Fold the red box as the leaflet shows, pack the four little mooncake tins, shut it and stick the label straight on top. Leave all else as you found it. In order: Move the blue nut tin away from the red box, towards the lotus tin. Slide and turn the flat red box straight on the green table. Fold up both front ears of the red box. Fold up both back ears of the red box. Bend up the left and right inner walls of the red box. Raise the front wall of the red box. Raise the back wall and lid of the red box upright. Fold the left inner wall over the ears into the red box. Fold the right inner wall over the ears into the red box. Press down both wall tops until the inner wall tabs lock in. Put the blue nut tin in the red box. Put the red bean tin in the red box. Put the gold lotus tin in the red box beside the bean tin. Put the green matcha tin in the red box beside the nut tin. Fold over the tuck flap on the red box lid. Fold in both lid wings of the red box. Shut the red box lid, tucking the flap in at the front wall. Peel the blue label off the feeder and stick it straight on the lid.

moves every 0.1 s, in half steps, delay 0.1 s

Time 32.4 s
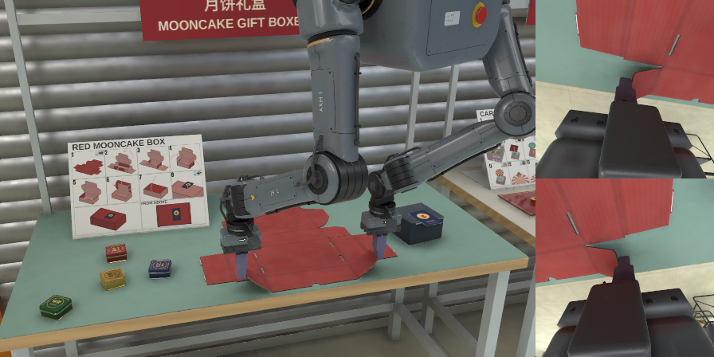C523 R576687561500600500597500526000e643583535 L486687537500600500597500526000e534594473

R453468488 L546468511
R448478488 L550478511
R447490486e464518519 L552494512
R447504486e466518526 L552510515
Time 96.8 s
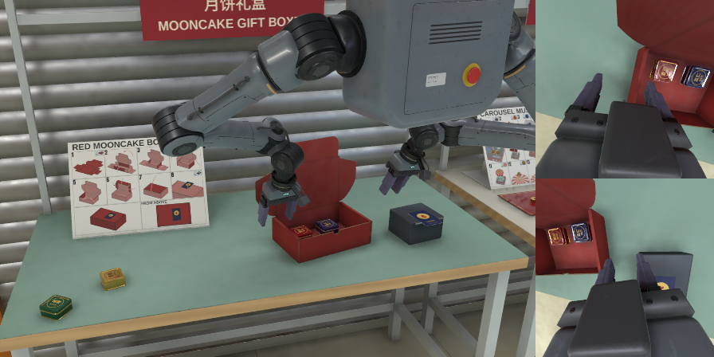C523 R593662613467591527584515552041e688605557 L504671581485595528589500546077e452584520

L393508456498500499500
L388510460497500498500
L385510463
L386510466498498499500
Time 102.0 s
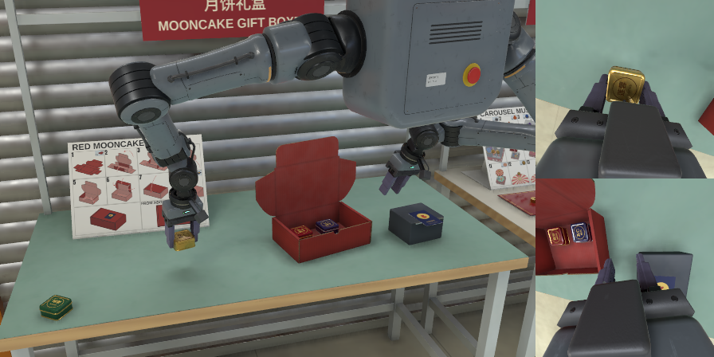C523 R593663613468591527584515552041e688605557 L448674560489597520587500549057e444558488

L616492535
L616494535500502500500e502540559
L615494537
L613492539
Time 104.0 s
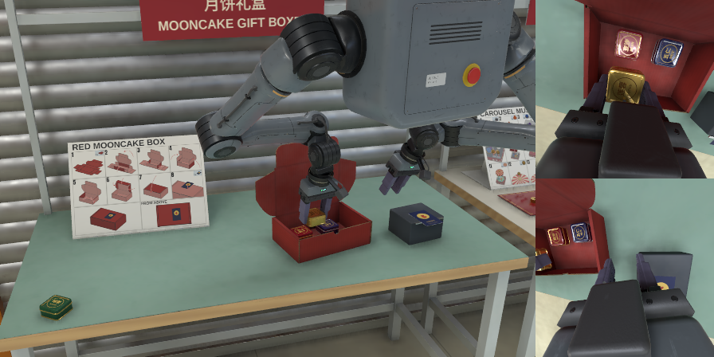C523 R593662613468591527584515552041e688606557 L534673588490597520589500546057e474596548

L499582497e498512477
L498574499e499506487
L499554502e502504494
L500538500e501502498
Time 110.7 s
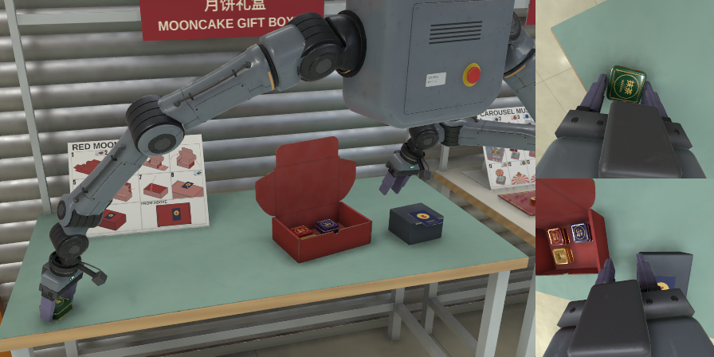C523 R593662613468591527584515552041e688605557 L374695512467594511532500595058e448575494

L500502500500500500490
L500502500500500500490
L501502498500500500490
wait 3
L502502501
hold
hold
R500496500 L500498500
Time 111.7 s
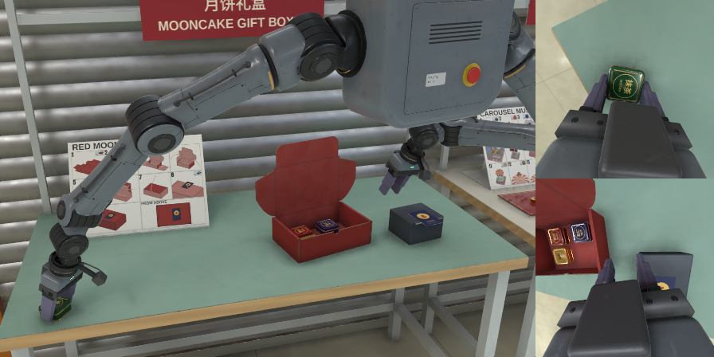C523 R593663613467591527584515552041e688605557 L374695512467594511532500595058e448575494

R500486500e502486501 L500486500e498484503
R500470500e502466501 L500468500e499468504
R500456500e500456500 L497454501e500456500
R500448500e496460499 L499448497e497448493
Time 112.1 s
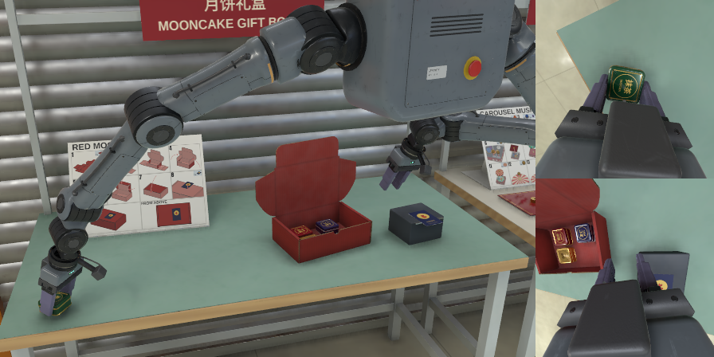C523 R593657613467591527584515552041e688602557 L374690513467594511532500595058e448571494

R500448500e496464499 L501446498e496446492
R499456502e497462501 L498454499e499454497
R499462502e500460500 L499462502e501462503
R502460501e500460500 L502462501e502462501
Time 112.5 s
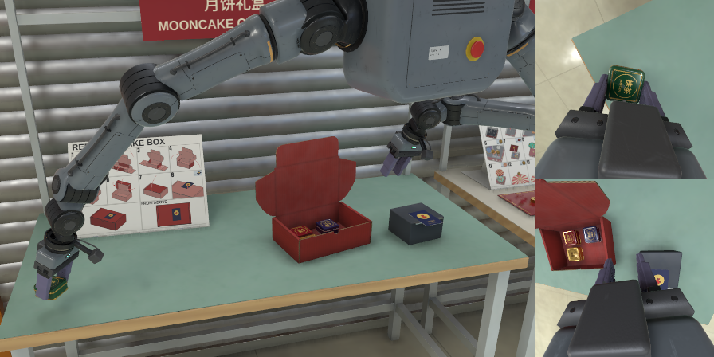C523 R593647613468591527584515552041e687593557 L374679512467594511532500595058e448559493

R501460498e502458501 L500460500e500460500
R500466500e504458501 L498464499e502466504
R500478500e506460502 L500476500e505478511
hold
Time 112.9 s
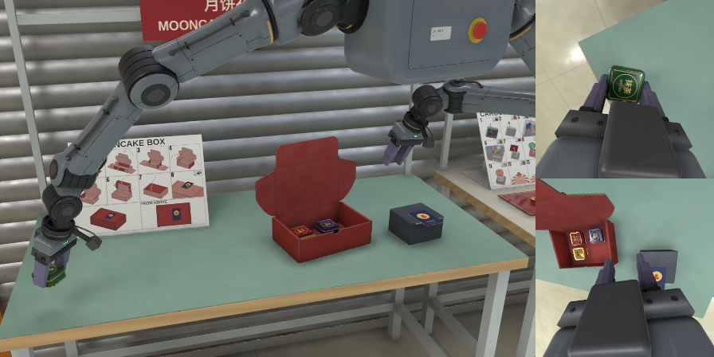C523 R593639613467591527584515552041e688584557 L374671512467594511532500595058e448551493

hold
hold
hold
hold
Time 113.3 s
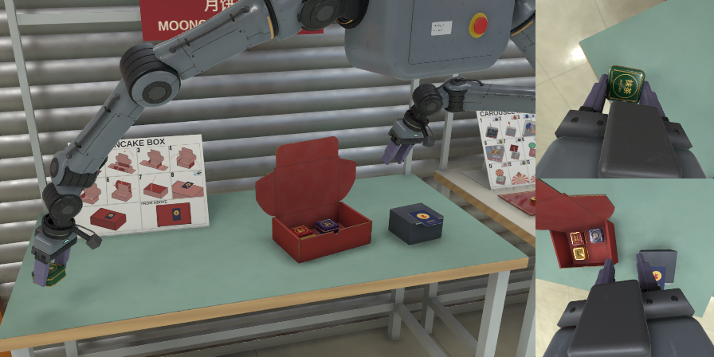C523 R593638613468591527584515552041e688581557 L374671512467594511532500595058e448550494

L543500521500506500500
L585500542500512500500
L604498549500512500500
L607498551501512498500
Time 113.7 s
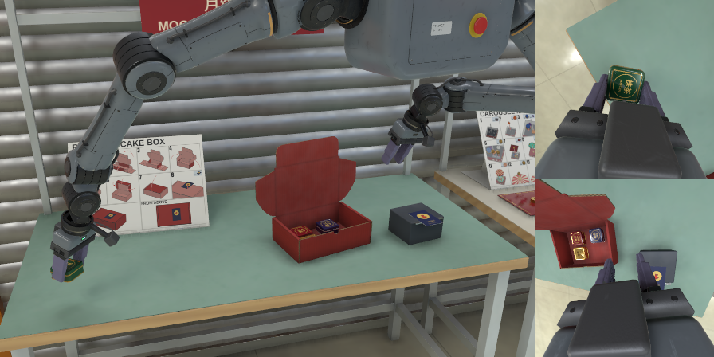C523 R593638613468591527584515552041e688581557 L386671518468594512537500593058e447545489

L609498553501514498500
L609500553500514500500
L609500553500514500500
L609500553500514500500
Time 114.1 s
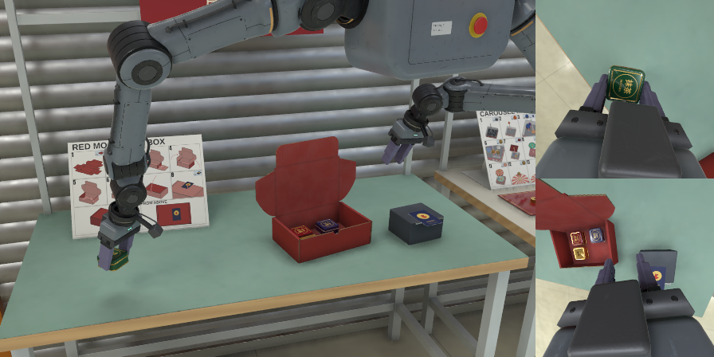C523 R593638613468591527584515552041e688581557 L410671530469594516546500589058e447539484

L609500553500514500500e499504509
L609500553501514498500e498508513
L607500551501514498500
L610500551498514499500
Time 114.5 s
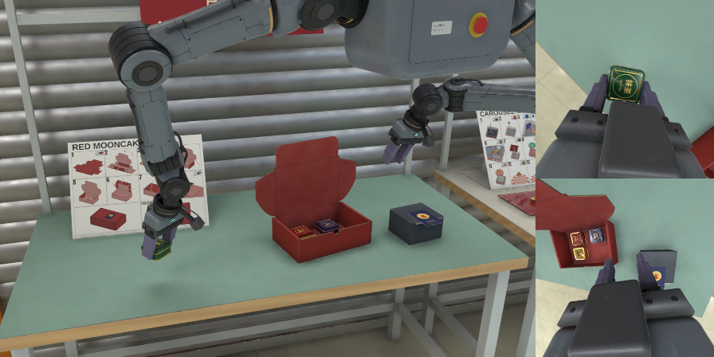C523 R593638613468591527584515552041e688581557 L434671541471594519555500583058e447540485

L612500552500512500500
L609500553500512500500
L607500551500514500500e507538536
L608498554500514500500
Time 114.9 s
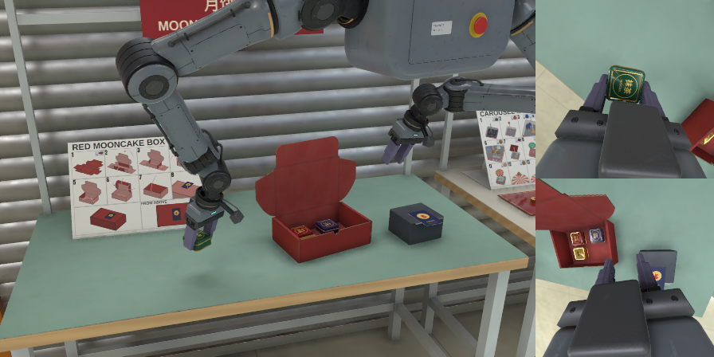C523 R593638613468591527584515552041e688581557 L459671553473594521563500577058e448547490

L608498554500514500500
L610500551500514500500
L608500550501512498500e522552550
L610500551501512498500e528554556
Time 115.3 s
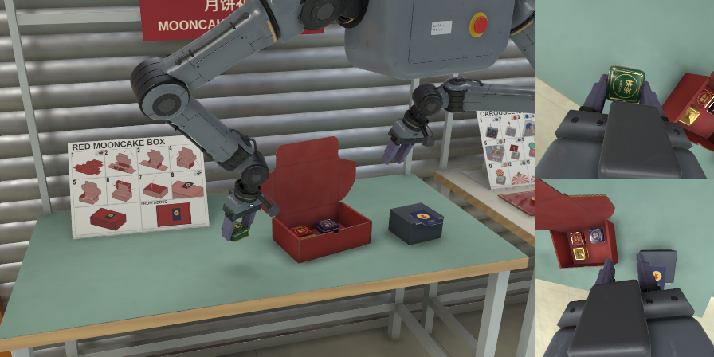C523 R593638613468591527584515552041e688581557 L483671564476594524571500570058e451558499

L609500553500514500500e536556557
L609500553500514500500e544558557
L607500551500514500500e549558556
L608498550500514500500e557556555
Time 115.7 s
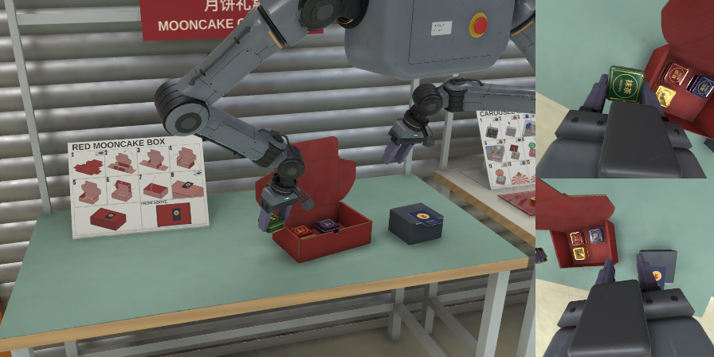C523 R593638613468591527584515552041e688581557 L507671576479594527578500562058e459570511

L610498551500512500500e566554553
L609500553500512500500e572552554
L610500551500514500500e575546554
L608498550500514500500e579538554
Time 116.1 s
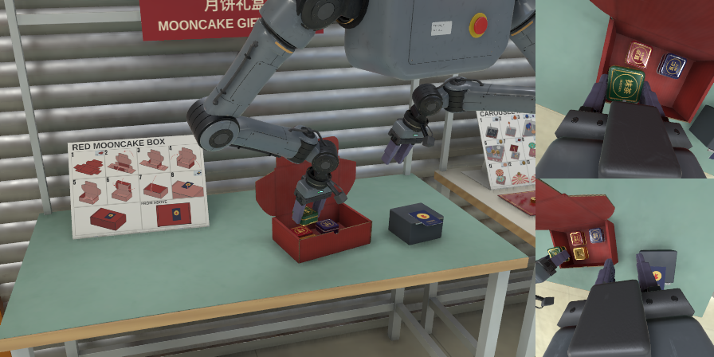C523 R593638613468591527584515551041e688581557 L532671588481594529584500554058e473582524

L604504549500512500500e578530556
L596510547501512498500e576522555
L564506530e550512537
Le519502515
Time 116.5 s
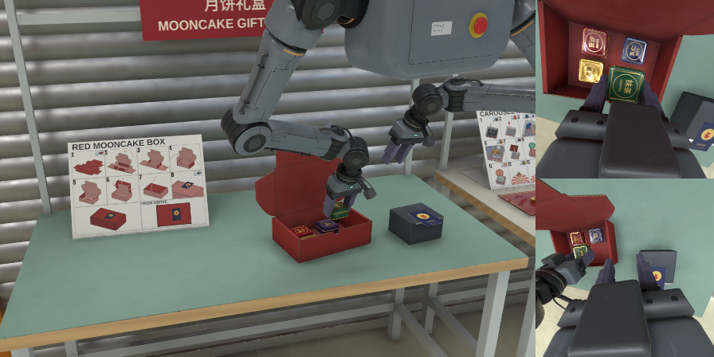C523 R593638613468591527584515552041e688581557 L554672598484594530589500546058e491589536

L498500499
hold
L502502501
L502532501
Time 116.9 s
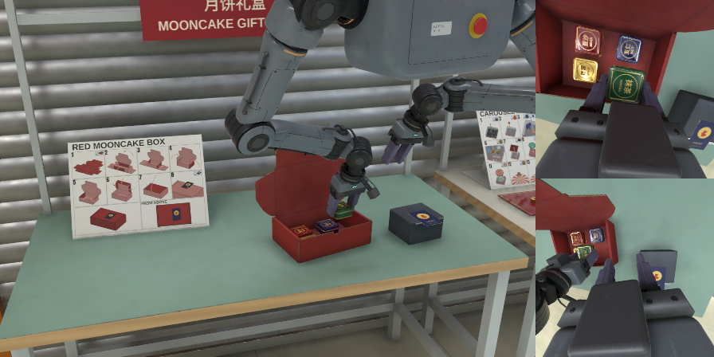C523 R593638613468591527584515552041e688581557 L555672598485594531589500546058e493590538

L501570498
L501584498500502500500
L502574501
L500556500
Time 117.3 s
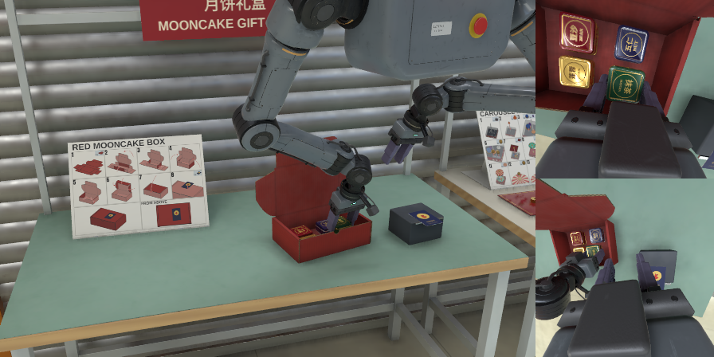C523 R593638613468591527584515551041e688581557 L555687598484594530589500546058e496589542

L501540498
L499522497e513500509
hold
hold
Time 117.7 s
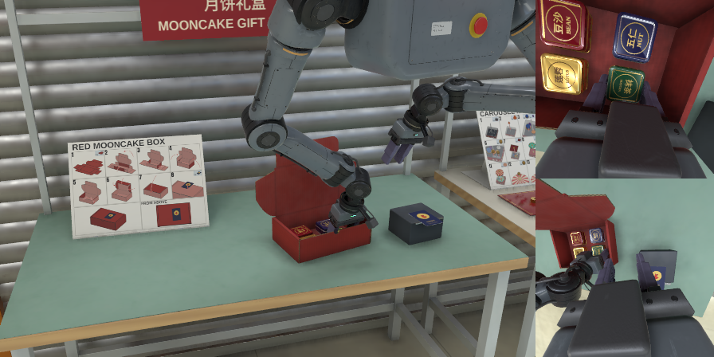C523 R593638613468591527584515552041e688581557 L555694598485594531589500545058e501590544

hold
hold
L500500500
R500500500500500500460 L500500500500500500517
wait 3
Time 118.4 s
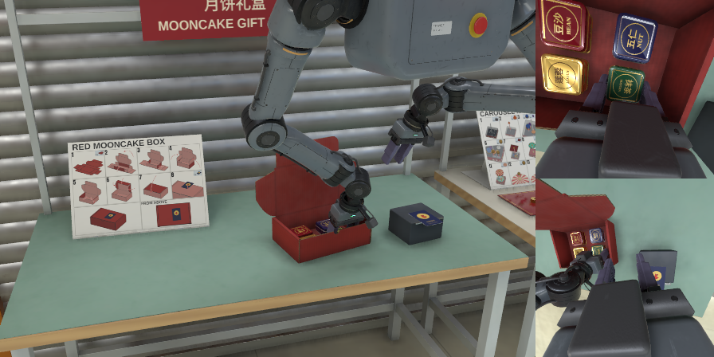C523 R593638613468591527584515552041e688581557 L555694598485594530589500545058e501590545

hold
hold
hold
hold
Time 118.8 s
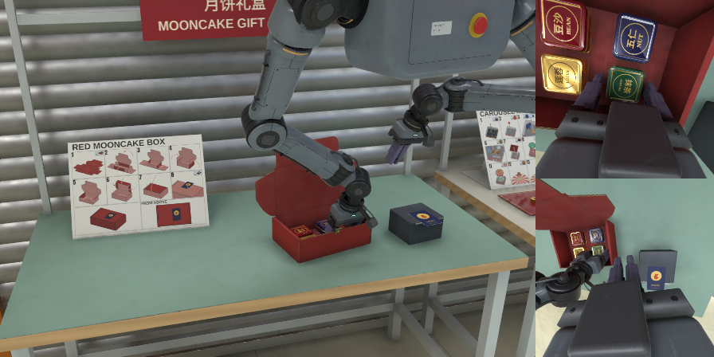C523 R593638613468591527584515552002e688581557 L555694598485594530589500545075e501590545

L500480500
L500432500
L496396499
L484392495e456498461
